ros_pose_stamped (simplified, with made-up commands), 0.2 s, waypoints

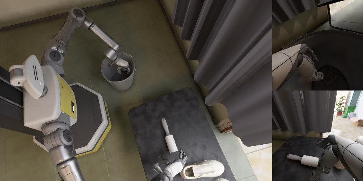R 606 -445 459, 5 57 -82, 100 -9 0, 104, tips 9 -10 133, 25 112 135, 7 112 135, -11 113 131. L 487 279 176, -14 -17 -98, -96 25 10, 27, tips 14 -21 134, 16 -81 136, 7 -47 80, -11 -43 71. Camera 456 -453 1488, 6 38 -92, 96 -27 -5
right_pose: {position: {x: 0.6058, y: -0.4449, z: 0.4588}, orientation: {x: -0.703, y: -0.644, z: -0.222, w: 0.204}}
right_gripper: {position: 0.1037}
right_thumb: {thumb_x: 0.0087, thumb_y: -0.0101, thumb_z: 0.1329}
right_index: {index_x: 0.0250, index_y: 0.1124, index_z: 0.1349}
right_middle: {middle_x: 0.0070, middle_y: 0.1124, middle_z: 0.1351}
right_ring: {ring_x: -0.0111, ring_y: 0.1131, ring_z: 0.1313}
left_pose: {position: {x: 0.4873, y: 0.2785, z: 0.1760}, orientation: {x: 0.612, y: -0.783, z: 0.022, w: 0.109}}
left_gripper: {position: 0.0268}
left_thumb: {thumb_x: 0.0137, thumb_y: -0.0208, thumb_z: 0.1343}
left_index: {index_x: 0.0160, index_y: -0.0806, index_z: 0.1357}
left_middle: {middle_x: 0.0070, middle_y: -0.0470, middle_z: 0.0803}
left_ring: {ring_x: -0.0111, ring_y: -0.0434, ring_z: 0.0710}

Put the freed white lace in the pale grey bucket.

right_pose: {position: {x: 0.6058, y: -0.4450, z: 0.4588}, orientation: {x: -0.703, y: -0.644, z: -0.222, w: 0.204}}
right_thumb: {thumb_x: 0.0082, thumb_y: -0.0102, thumb_z: 0.1333}
right_index: {index_x: 0.0250, index_y: 0.1124, index_z: 0.1351}
right_middle: {middle_x: 0.0069, middle_y: 0.1120, middle_z: 0.1355}
right_ring: {ring_x: -0.0111, ring_y: 0.1137, ring_z: 0.1312}
left_pose: {position: {x: 0.4836, y: 0.2813, z: 0.2202}, orientation: {x: 0.611, y: -0.783, z: 0.022, w: 0.110}}
left_gripper: {position: 0.0309}
left_thumb: {thumb_x: 0.0132, thumb_y: -0.0188, thumb_z: 0.1343}
left_index: {index_x: 0.0160, index_y: -0.0825, index_z: 0.1357}
left_middle: {middle_x: 0.0069, middle_y: -0.0472, middle_z: 0.0800}
left_ring: {ring_x: -0.0112, ring_y: -0.0433, ring_z: 0.0711}
